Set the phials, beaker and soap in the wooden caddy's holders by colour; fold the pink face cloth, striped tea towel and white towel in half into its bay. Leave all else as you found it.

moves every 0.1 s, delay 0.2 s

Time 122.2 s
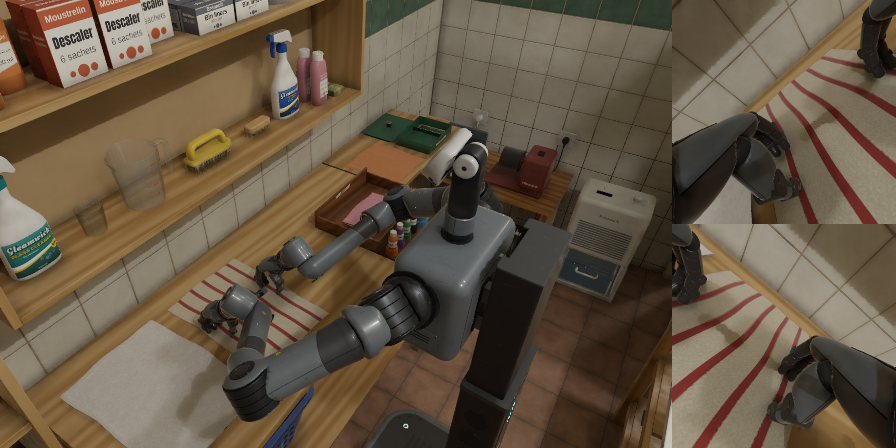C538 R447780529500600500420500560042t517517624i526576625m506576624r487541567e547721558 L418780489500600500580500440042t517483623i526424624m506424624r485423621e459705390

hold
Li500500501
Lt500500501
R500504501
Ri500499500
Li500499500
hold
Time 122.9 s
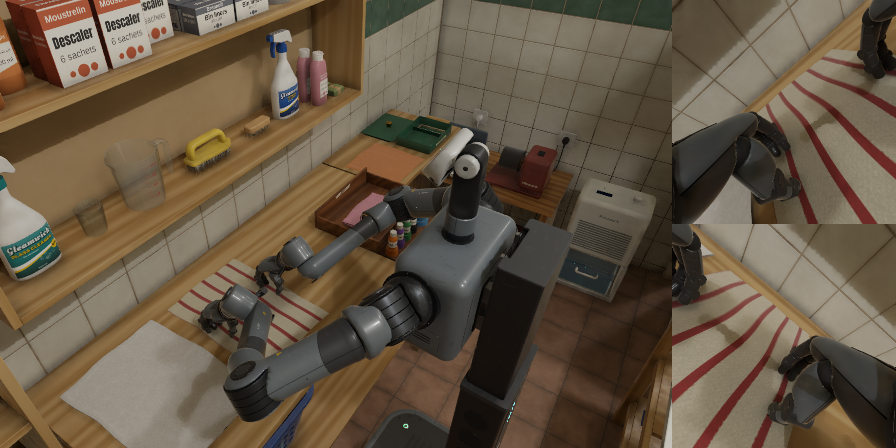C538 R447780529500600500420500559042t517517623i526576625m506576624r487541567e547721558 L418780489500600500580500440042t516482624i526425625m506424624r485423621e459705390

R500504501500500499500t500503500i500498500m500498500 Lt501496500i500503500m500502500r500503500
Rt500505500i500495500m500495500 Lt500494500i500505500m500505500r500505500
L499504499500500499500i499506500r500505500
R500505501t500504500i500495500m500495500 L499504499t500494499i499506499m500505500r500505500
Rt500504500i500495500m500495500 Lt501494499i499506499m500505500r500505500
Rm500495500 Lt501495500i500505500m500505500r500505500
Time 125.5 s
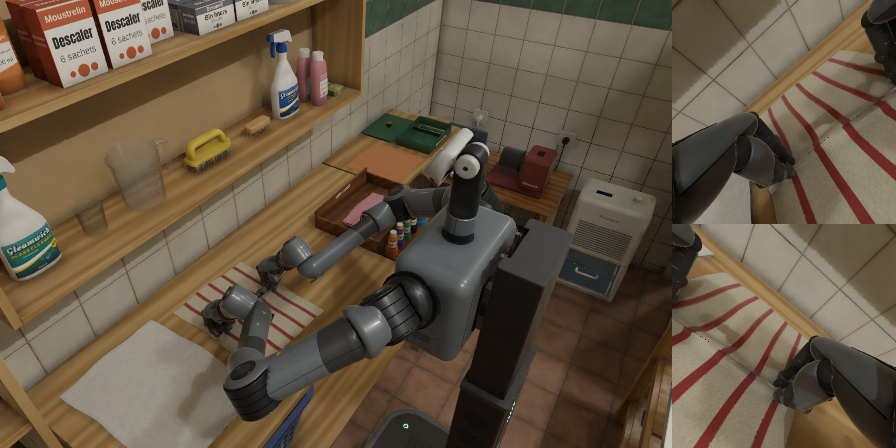C538 R447780529500600500419501559000t516536624i524550625m506548625r487541564e547721558 L418780489500600500580500440000t516463624i524451624m506450625r487453621e459705390

Rr500500497 L499504499
R500501501 L499501499
R500497501r500501497 L500497500
R499489500 L500489500
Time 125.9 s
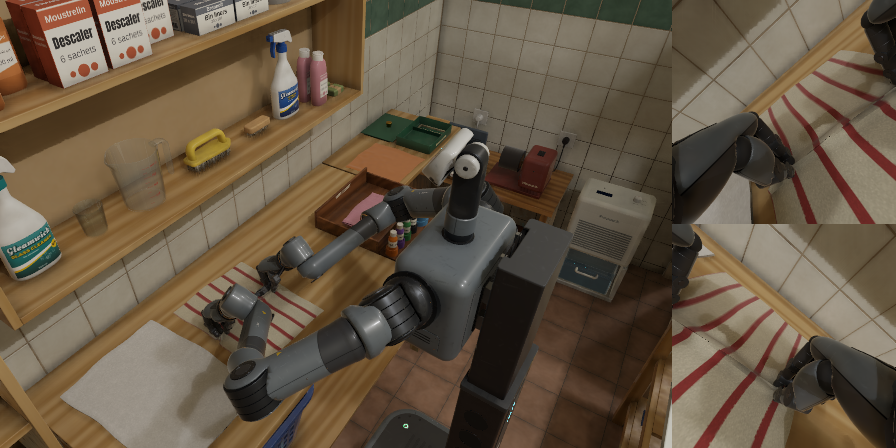C538 R447780529500600500419500559000t517537624i524550625m506547625r487541561e547721558 L418780489500600500580500440000t516463624i524451625m506450625r487453621e459705390

R499482498t503524491r500501498 L501482501
R499483498r500501498 L502484501
R499489499 L501490501
Rr500501499 L500495501
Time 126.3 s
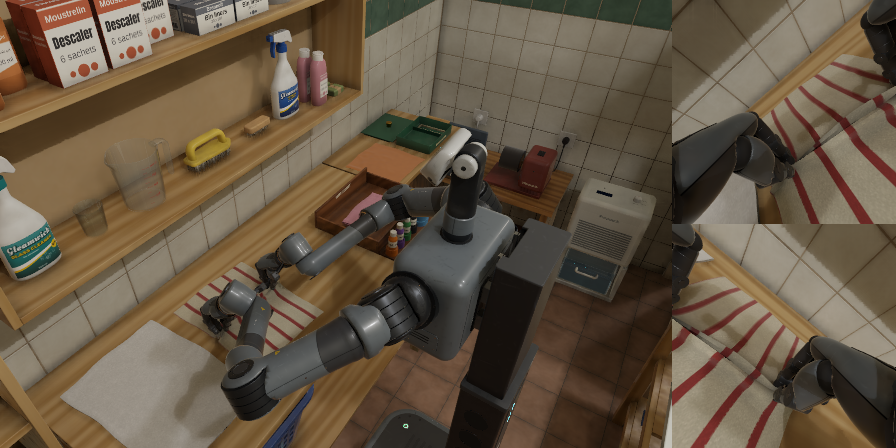C538 R447775529501600500420501559000t517537624i524550625m506547624r487542558e546719559 L418776489501600500580499440000t516462624i524451625m506450625r487453621e458703390

R500499500
hold
hold
hold
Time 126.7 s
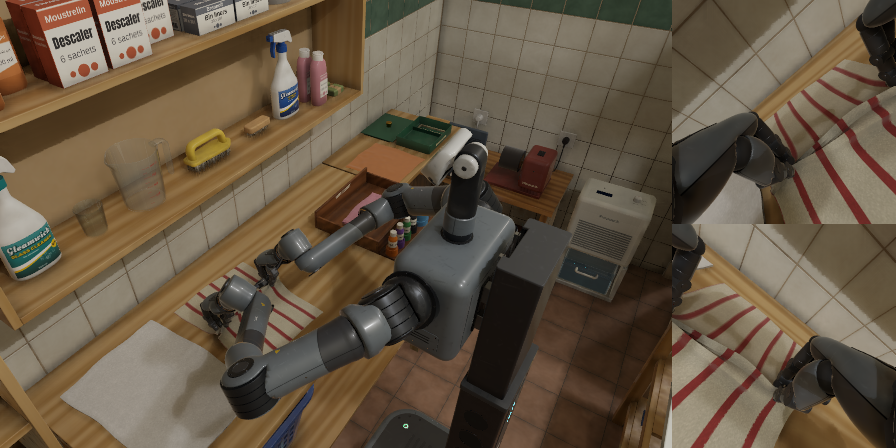C538 R447773528501600500420501559000t517537624i524550625m506547624r486543556e546719559 L418773490501600500580499440000t516462624i524451625m506450625r487453621e458701389

hold
hold
hold
hold
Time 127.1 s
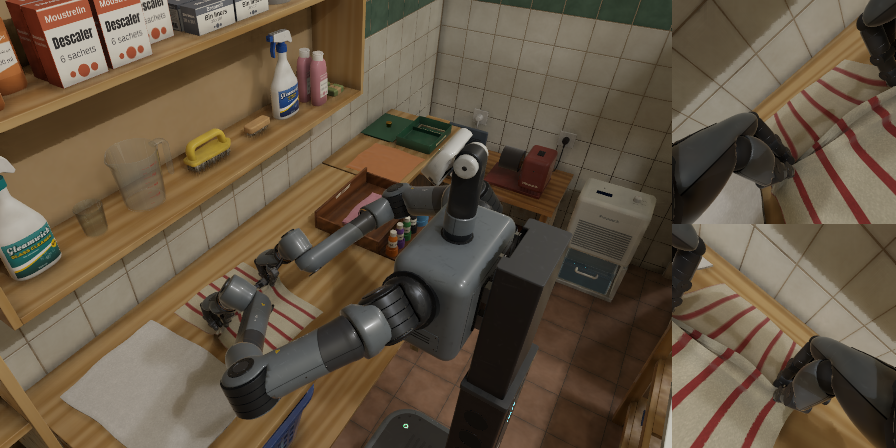C538 R447773528501600500420501559000t517537624i524550625m506547624r486543556e546719559 L418773490501600500580499440000t516462624i524451625m506450625r487453621e458701389

hold
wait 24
R500494500 L501493500
R501485499 L501485500
R502473499e498488506 L502473499
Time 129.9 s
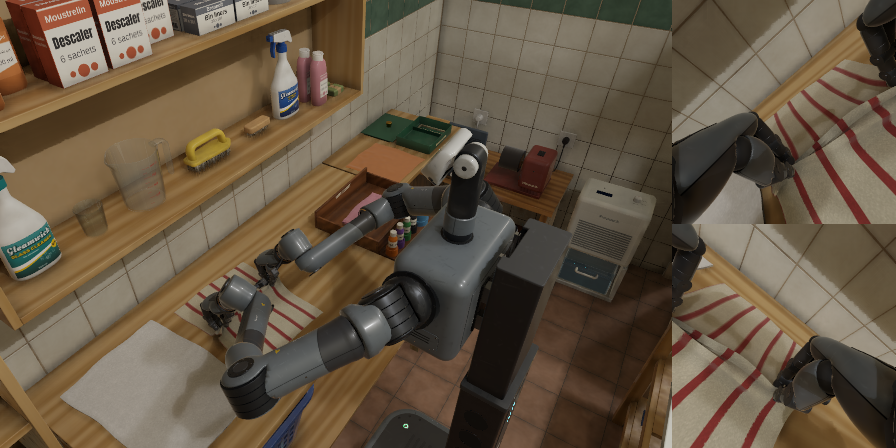C538 R447772528501600500420501559000t517537624i524550625m506547624r486543556e546719559 L418773490501600500580499440000t516462624i524451625m506450625r487453621e458701389

R503462499500501500500e497484507 L504463498
R503456498e496484506 L504456498499500500500
R503453497e496484505 L504453498
R503452498e495481505 L504452499
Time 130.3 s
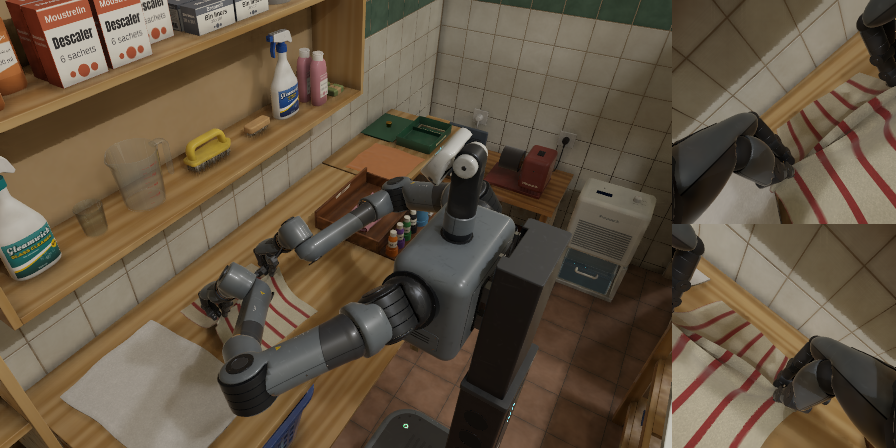C538 R447759528500600500420500560000t517537624i524550625m506547624r486543556e546714561 L419759489500600500580500440000t516462624i524451625m506450625r487453621e458696387

R504452500 L505452501
R507454505 L508454506
R511456512 L511456513
R516462522 L516462523e491491519
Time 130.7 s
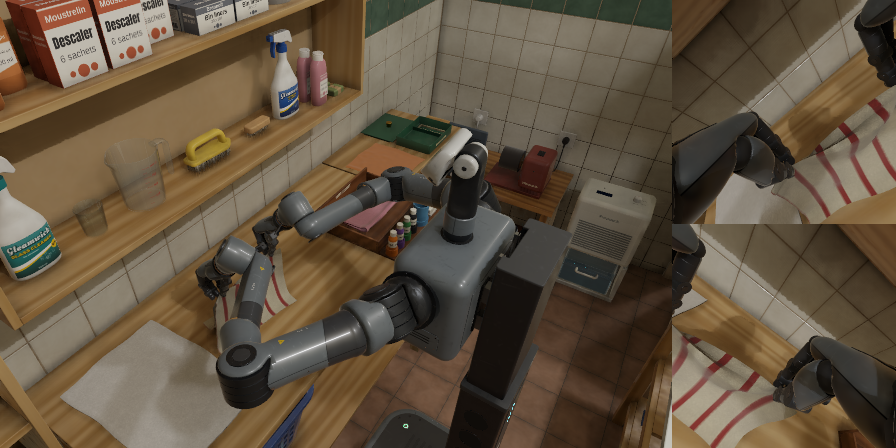C538 R449738527500600500420500560000t517537624i524550625m506547624r486543556e544706563 L421738489500600500580500440000t516462624i524451625m506450625r487453621e458686385

R520467532 L521467532
R523474539 L523474539
R525480541e533490520 L524480541500499501500
R523483539 L523484539
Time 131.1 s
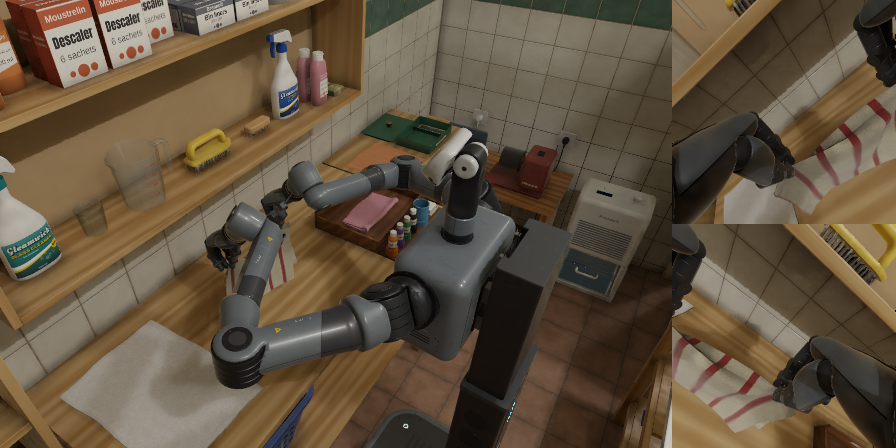C538 R455723536500600500420500560000t517537624i524550625m506547624r486543556e550700569 L427724498501600500580499440000t516462624i524451625m506450625r487453621e455682393

R520485534 L521485535
R515490524500500500500 L515489525
R509493515 L509494515
R504497506 L504498506
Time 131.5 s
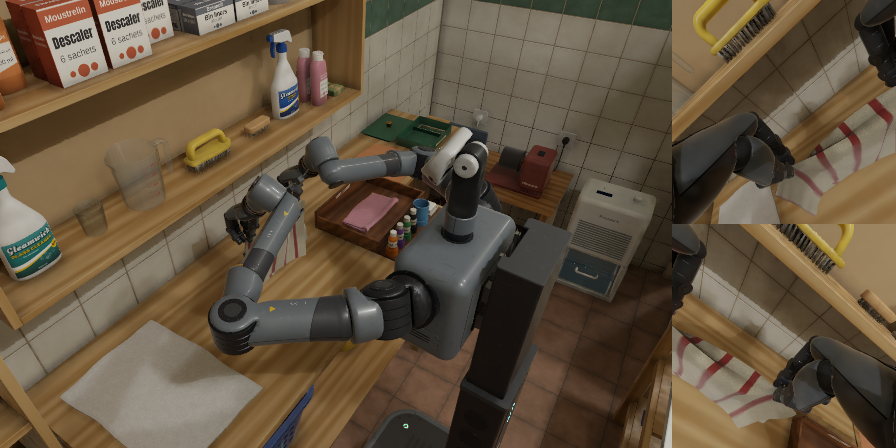C538 R467715555500600500420500560000t517537624i524550625m506547624r486543556e563697577 L438715517500600499581500441000t516462624i524451625m506450626r487453621e450683411

hold
hold
hold
L500499500
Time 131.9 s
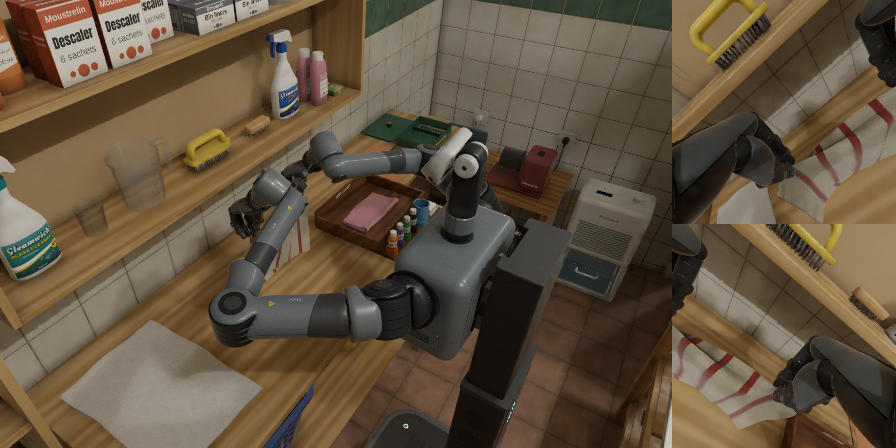C538 R468714557500600500420500560000t517537624i524550625m506547624r486543556e567696578 L440714520500600500581500441000t516462624i524451625m506450626r487453621e449683416

hold
hold
R500499500
hold
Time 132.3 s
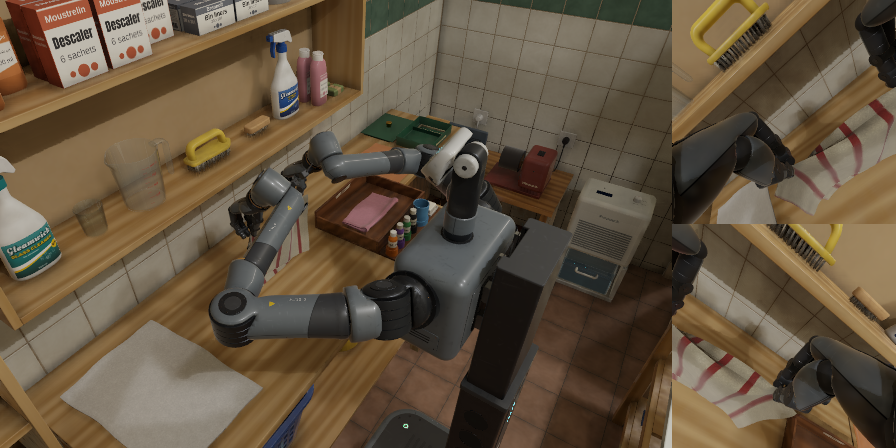C538 R468714557500600500420500560000t517537624i524550625m506547624r486543556e567696578 L440714520500600500581500441000t516462624i524451625m506450626r487453621e449683415

hold
hold
R500500500
hold
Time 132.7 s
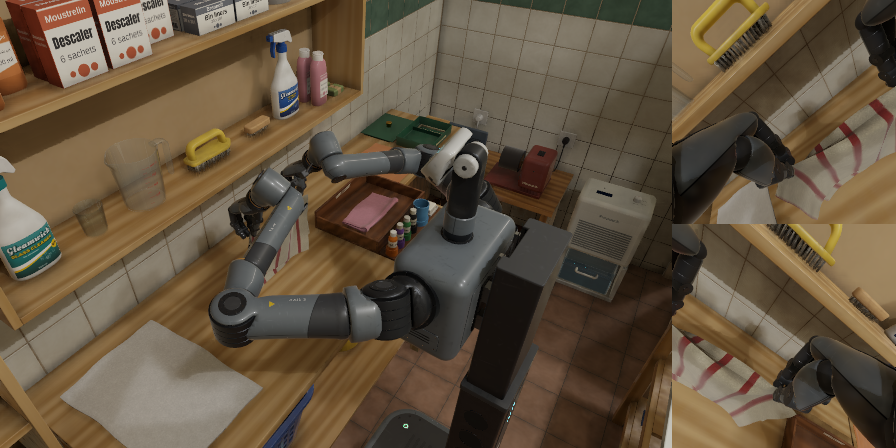C538 R468714557500600500420500560000t517537624i524550625m506547624r486543556e567696578 L440714519500600500581500441000t516462624i524451625m506450626r487453621e449683415

hold
hold
hold
hold
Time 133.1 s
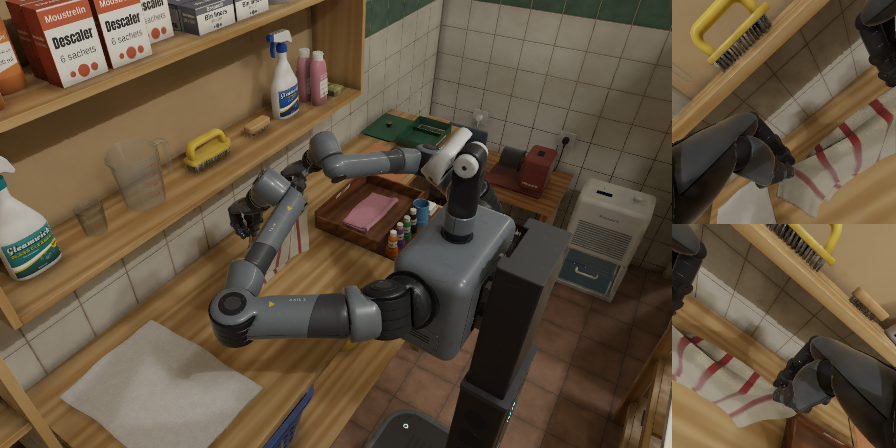C538 R468714557500600500420500560000t517537624i524550625m506547624r486543556e567696578 L440714519500600500581500441000t516462624i524451625m506450626r487453621e449683415

hold
hold
hold
hold
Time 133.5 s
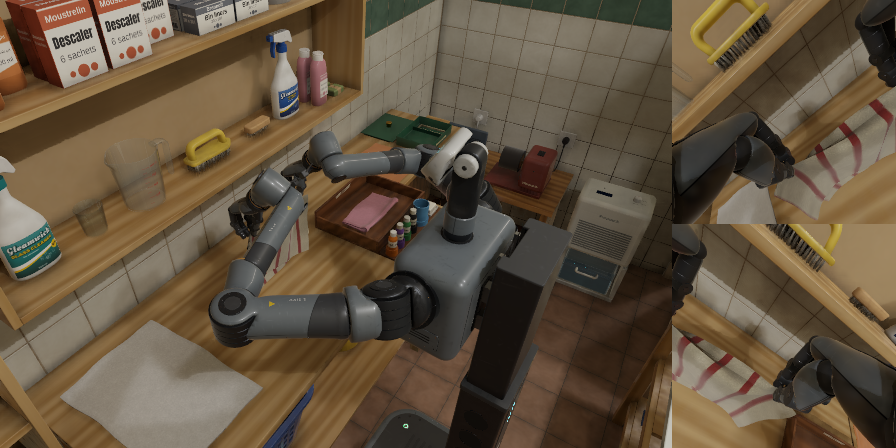C538 R468714557500600500420500560000t517537624i524550625m506547624r486543556e567696578 L440714520500600500581500441000t516462624i524451625m506450626r487453621e449683415

hold
hold
hold
hold
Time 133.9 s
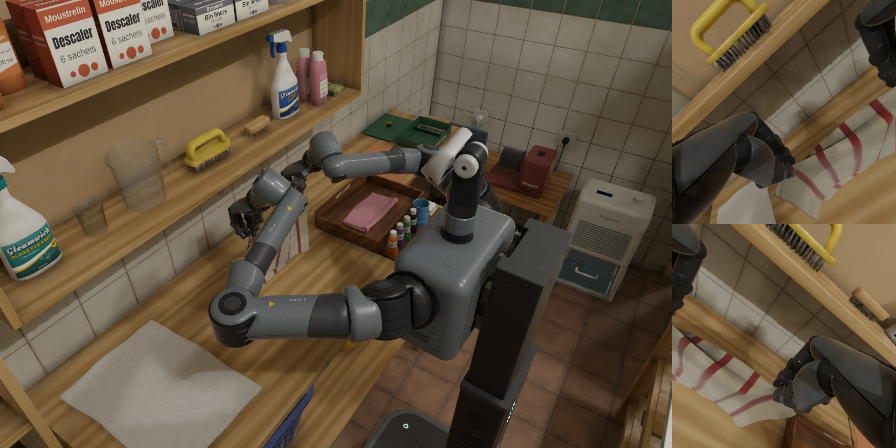C538 R468714557500600500420500560000t517537624i524550625m506547624r486543556e567696578 L440714520500600500581500441000t516462624i524451625m506450626r487453621e449683415

hold
hold
hold
hold
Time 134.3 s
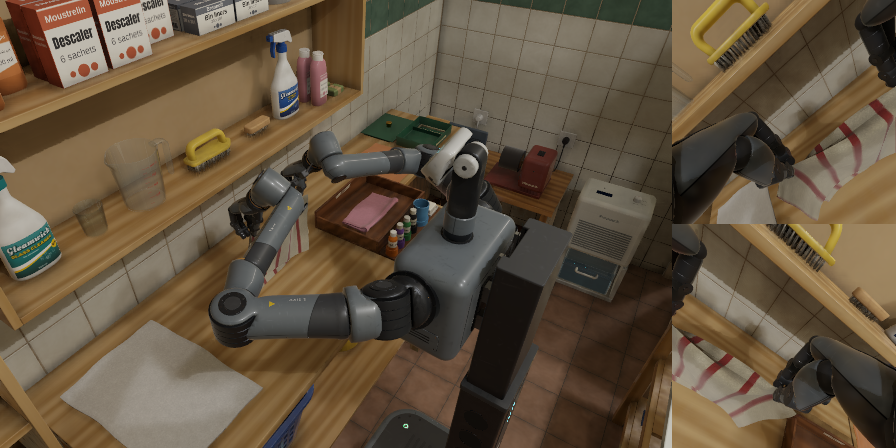C538 R468714557500600500420500560000t517537624i524550625m506547624r486543556e567696578 L440714520500600500581500441000t516462624i524451625m506450626r487453621e449683415

hold
hold
hold
hold
hold
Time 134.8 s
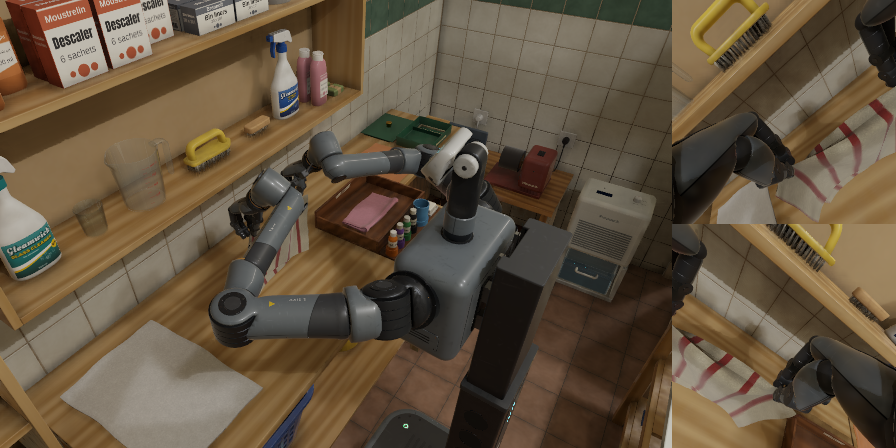C538 R468714557500600500420500560000t517537624i524550625m506547624r486543556e567696578 L440714520500600500581500441000t516462624i524451625m506450626r487453621e449683415

hold
hold
hold
hold
hold
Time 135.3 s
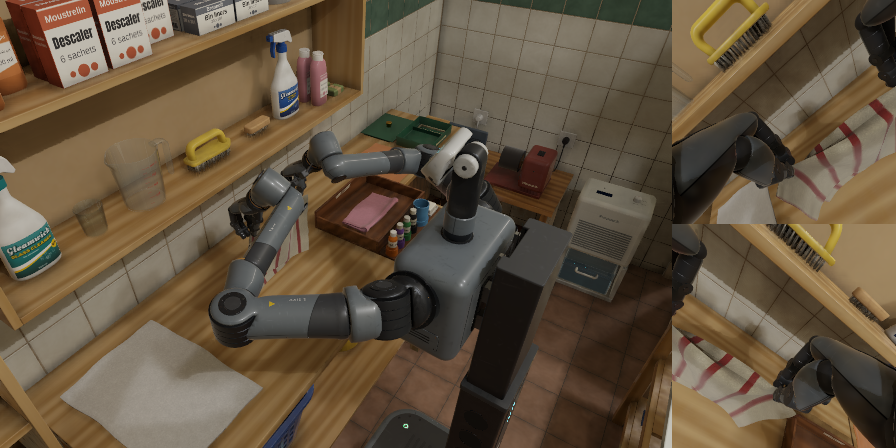C538 R468714557500600500420500560000t517537624i524550625m506547624r486543556e567696578 L440714520500600500581500441000t516462624i524451625m506450626r487453621e449683415

hold
hold
hold
hold
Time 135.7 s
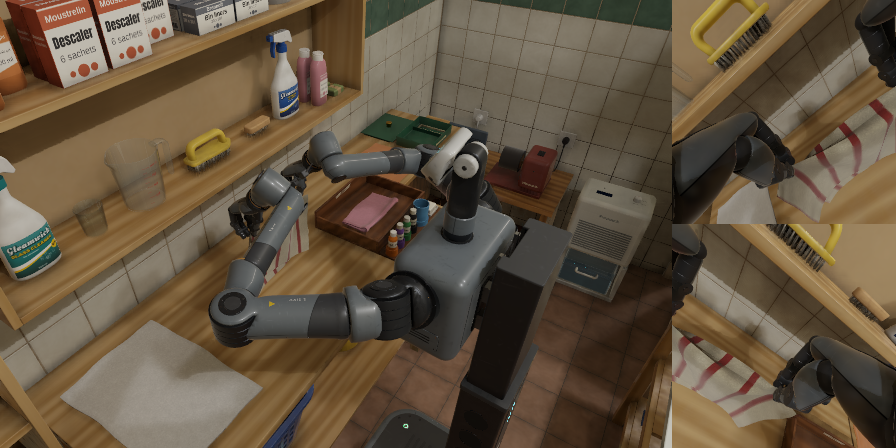C538 R468714557500600500420500560000t517537624i524550625m506547624r486543556e567696578 L440714520500600500581500441000t516462624i524451625m506450626r487453621e449683415

hold
hold
hold
hold
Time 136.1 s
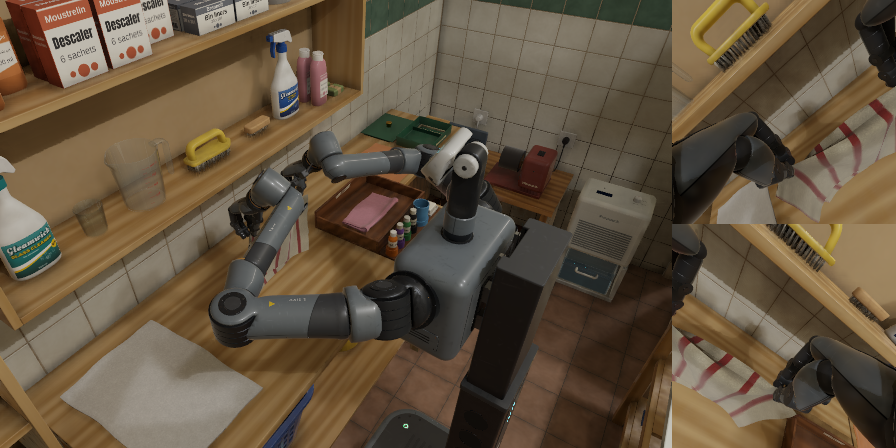C538 R468714557500600500420500560000t517537624i524550625m506547624r486543556e567696578 L440714520500600500581500441000t516462624i524451625m506450626r487453621e449683415

hold
hold
hold
hold
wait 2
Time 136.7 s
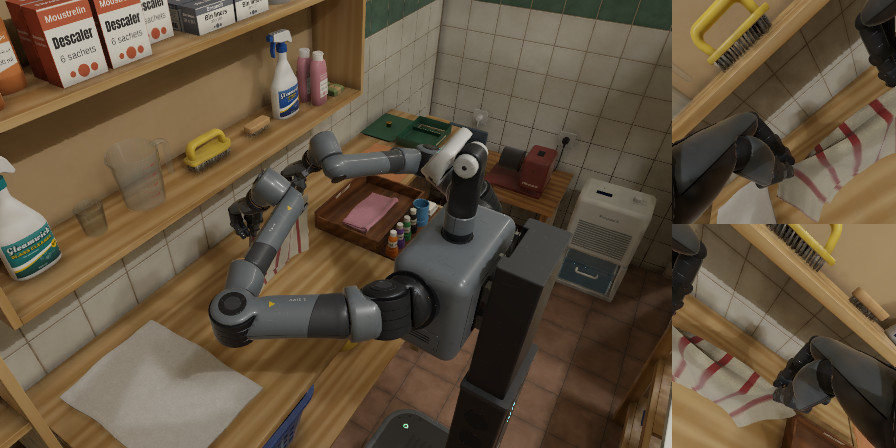C538 R468714557500600500420500560000t517537624i524550625m506547624r486543556e567696578 L440714520500600500581500441000t515462624i524451625m506450626r487453621e449683415

hold
hold
hold
hold
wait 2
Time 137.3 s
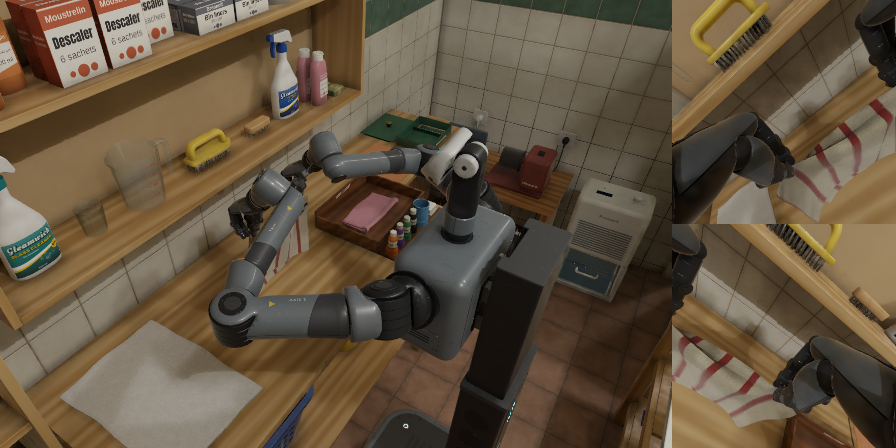C538 R468714557500600500420500560000t517537624i524550625m506547624r486543556e567696578 L440714520500600500581500441000t515462624i524451625m506450626r487453621e449683415

hold
hold
hold
hold
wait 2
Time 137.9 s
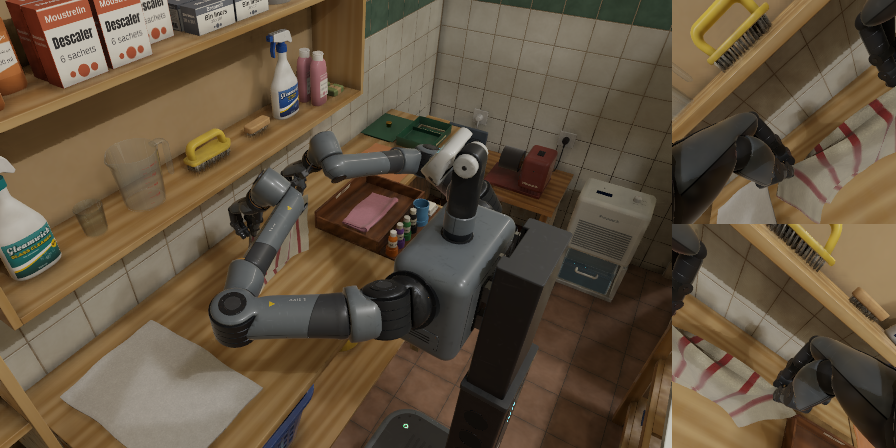C538 R468714557500600500420500560000t517537624i524550625m506547624r486543556e567696578 L440714520500600500581500441000t515462624i524451625m506450626r487453621e449683415

B500500493
B500500479
R501500501 L501500501 B500500461
B500500446
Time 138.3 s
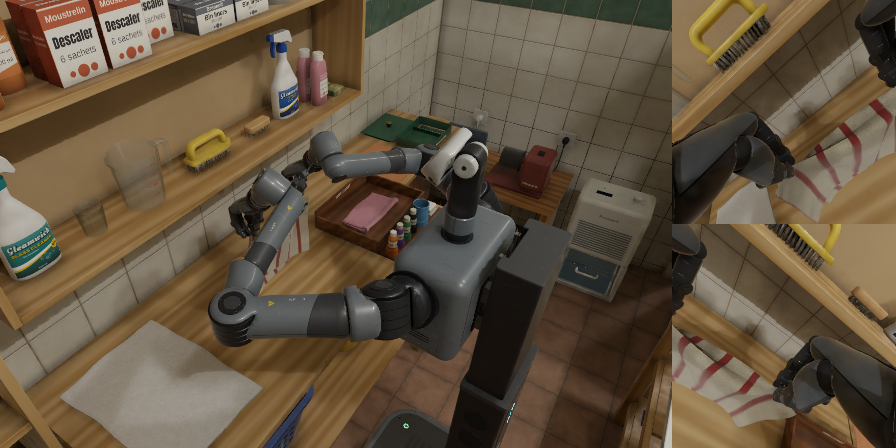C538 R469714558500600500420500560000t517537624i524550625m506547624r486543556e568696578 L440714520500600500580500441000t515462624i524451625m506450626r487453621e449683416

R503500503 L503500503 B500500437
B500500433
B500500435
B500500441
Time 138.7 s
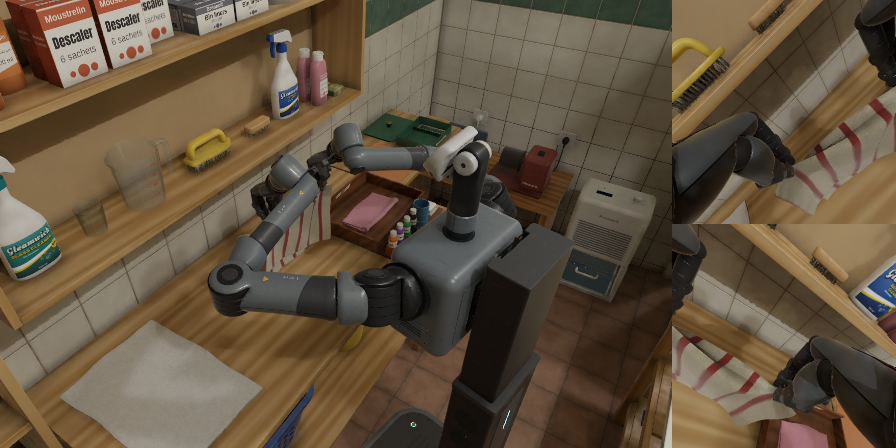C538 R489714575500600500432500573000t517537624i524550625m506547624r486543556e586696577 L454714543500600500569500428000t515462624i524451625m506450626r487453621e445683435

B500500452
B500500466
R499500499 L499500499 B500500483
hold
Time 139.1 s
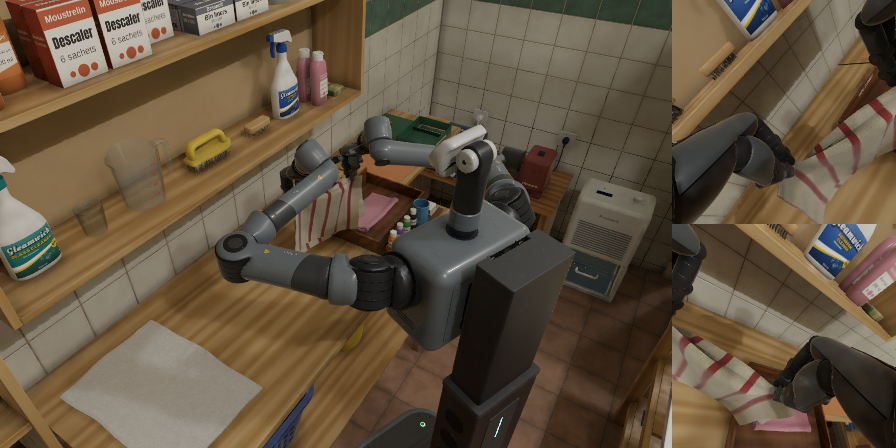C538 R511714587500600500445500584000t517537624i524550625m506547624r486543556e609696573 L472714561500600499556500417000t515462624i524451625m506450626r487453621e444683458

R497500498 L497500498
hold
hold
hold
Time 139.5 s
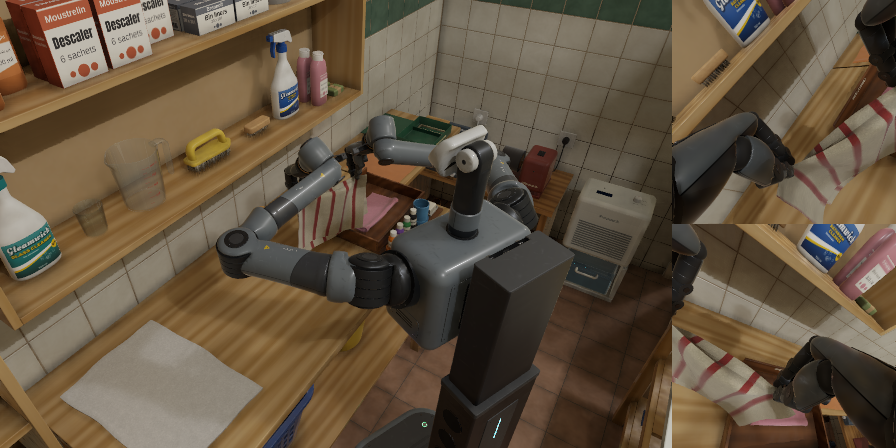C538 R513714587500600500447500585000t517537624i524550625m506547624r486543556e613696571 L473714562500600500554500416000t515462624i524451625m506450626r487453621e445683462

L501499500
hold
hold
hold
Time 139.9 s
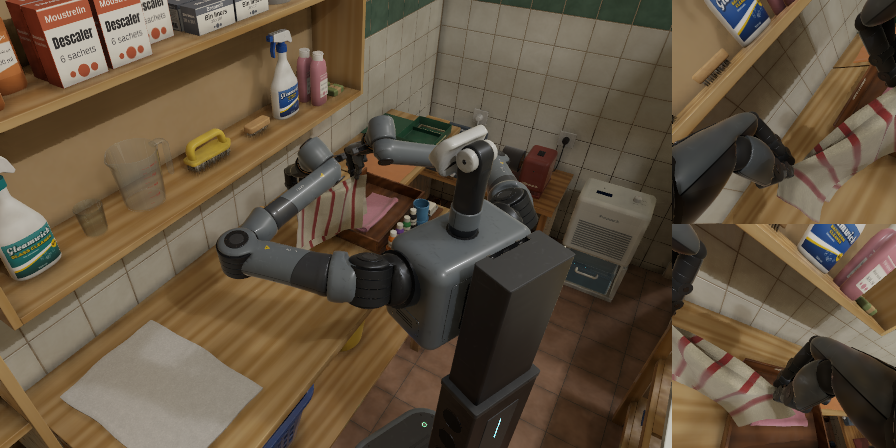C538 R513714588500600500447500585000t517537624i524550625m506547624r486543556e612696571 L473714562500600500554500416000t515462624i524451625m506450626r487453621e445683462

hold
hold
hold
hold
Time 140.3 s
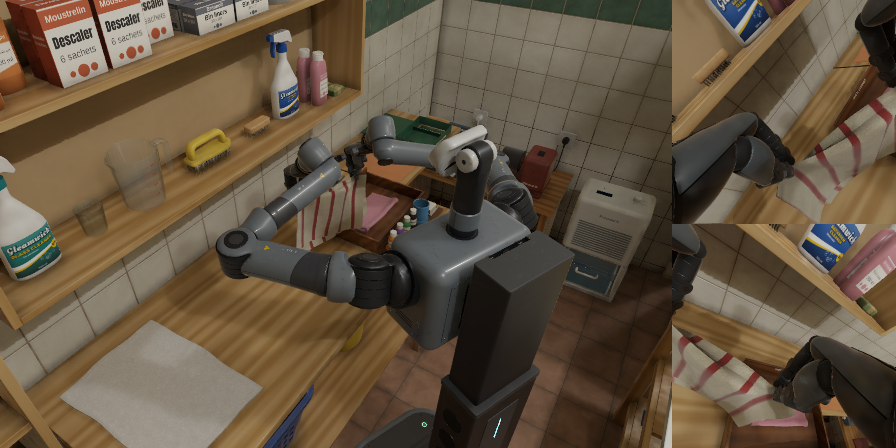C538 R513714588500600500447500585000t517537624i524550625m506547624r486543556e612696571 L473714562500600500554500416000t515462624i524451625m506450626r487453621e445683462

hold
hold
hold
hold
